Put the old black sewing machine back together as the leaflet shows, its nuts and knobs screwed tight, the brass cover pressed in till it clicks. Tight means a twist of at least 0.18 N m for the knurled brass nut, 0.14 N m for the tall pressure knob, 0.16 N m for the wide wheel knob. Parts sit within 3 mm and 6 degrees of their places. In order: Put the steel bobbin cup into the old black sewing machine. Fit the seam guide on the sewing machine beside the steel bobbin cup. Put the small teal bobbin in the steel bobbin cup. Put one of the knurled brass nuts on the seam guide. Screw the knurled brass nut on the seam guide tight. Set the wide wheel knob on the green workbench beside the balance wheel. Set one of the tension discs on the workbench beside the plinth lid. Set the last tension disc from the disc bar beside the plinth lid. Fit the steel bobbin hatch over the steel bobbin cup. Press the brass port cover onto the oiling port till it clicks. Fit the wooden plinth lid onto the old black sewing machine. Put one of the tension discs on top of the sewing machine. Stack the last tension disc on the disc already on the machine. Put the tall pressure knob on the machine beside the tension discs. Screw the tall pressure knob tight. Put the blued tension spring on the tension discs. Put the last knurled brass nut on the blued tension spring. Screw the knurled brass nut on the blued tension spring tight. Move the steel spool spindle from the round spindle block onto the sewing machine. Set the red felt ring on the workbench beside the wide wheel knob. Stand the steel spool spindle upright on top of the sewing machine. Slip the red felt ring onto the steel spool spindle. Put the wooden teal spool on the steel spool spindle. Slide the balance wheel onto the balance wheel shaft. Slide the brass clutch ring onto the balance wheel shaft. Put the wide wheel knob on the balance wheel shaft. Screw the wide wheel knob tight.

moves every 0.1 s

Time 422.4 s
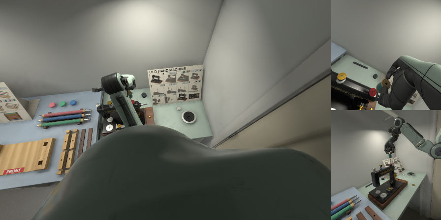C563 R449654360500600499501501600013t522533629i524577631m508554578r487551569e483655275

R501504499501500502500
R501505498501500503500
R501505499
R500506500
R500506500
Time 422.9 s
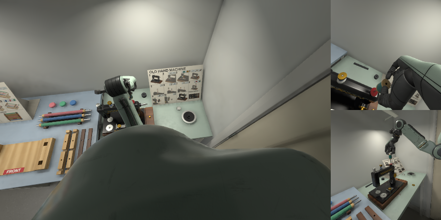C563 R450657359496600501501499600013t522533629i524577631m508554578r487551569e485656272

R500506500
R500506500
R500506500
R500505500
R500505500
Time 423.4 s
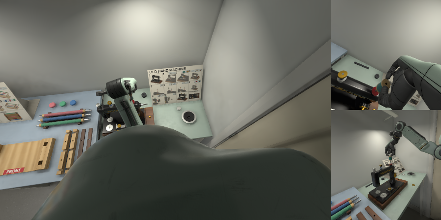C563 R450660359496600501501499600013t522533629i524577631m508554578r487551569e487657270

R500506500
R500506500
R500505500
R500505500
R500506499
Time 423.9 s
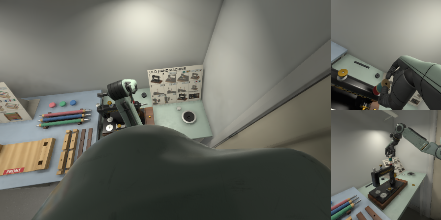C563 R450663360496600501501499600013t522533629i524577631m508554578r487551569e487658268

R500506499
R500506500
R500505500
R500505500
R500506500
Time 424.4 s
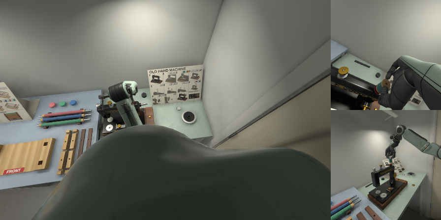C563 R450666359496600501501499600013t522533629i524577631m508554578r487551569e488658266

R500506500
R500505500
R500505500
R500504500
R500502500
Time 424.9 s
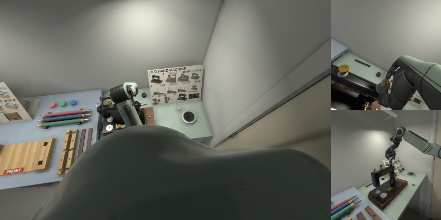C563 R449669359496600501501499600013t522533629i524577631m508554578r487551569e489659264

hold
hold
R500500500500501500500t500501499i500498499
Rt500500501i500499500
Rt500499500i500501500
R500498500
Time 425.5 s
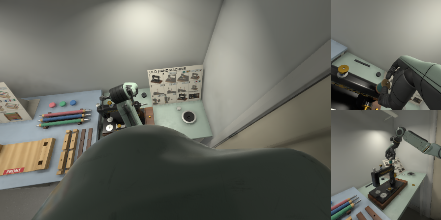C563 R449669359496600501502499600014t522533630i523577631m508554578r487551569e489659264

R500490500t500498500i500503500m500500501r500500501
R503484500t500495500i499506500m500499506r500498505
R517484500500501499500t500497500m500500507r500498507
R533490500500503499500m500500507r500498507
R544506501500504499500m500499506r500499505
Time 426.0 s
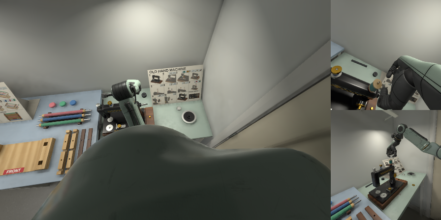C563 R457663359497600501504499600021t522529629i523584631m508553585r487549576e490658266

R550522501499504499500m500499504
R550531501499505499500r500500502
R548534501500506499500m500500501
R547535500500506499500
R547536500500505499500
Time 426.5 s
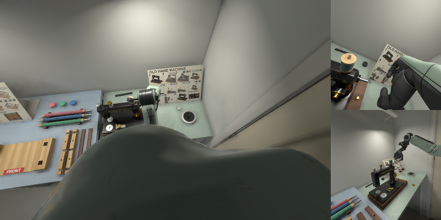C563 R484679360498600500514501599020t522529629i523584631m508552589r487549580e498660254

R547536501500506499500
R547536501500506499500
R547536501500506498500
R547537501500507498500
R545537501501507499500
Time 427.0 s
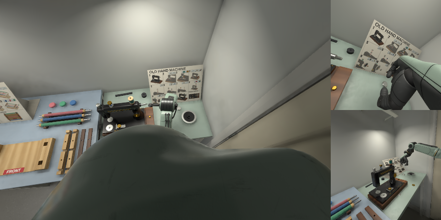C563 R510699361499600499525501597020t522529629i523584631m508552589r487549580e499661248

R546537500501506499500
R547536500501506498500
R546536501501507498500
R545536502500507499500
R542534502500506499500
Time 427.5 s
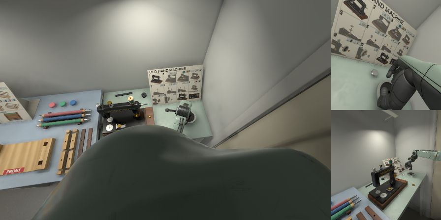C563 R536719361499600499536501593020t522529629i523584631m508552589r487549580e501661251

R535527501501505499500
R525520501501504499500
R515512501
R508506500
R503502500500501499500
